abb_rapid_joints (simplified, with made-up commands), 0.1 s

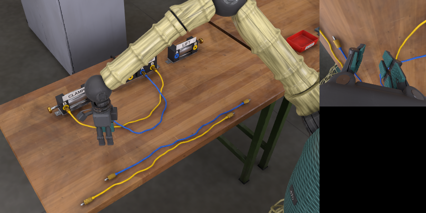R joints 138 21 21 91 -36 -58 22, 814 -241 87, -1 -1 -100, 5 -100 1, 50. Torso joints 508. Camera 617 561 1069, 0 -69 -72, -100 -1 1
MoveAbsJ [137.6,20.8,21.4,91.1,-35.9,-57.6,21.6], v10, fine, tool0;
g_MoveTo 50.0;
Set_torso [508.3];

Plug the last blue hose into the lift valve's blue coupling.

MoveAbsJ [137.1,19.9,25.7,94.3,-38.3,-56.7,13.7], v400, fine, tool0;
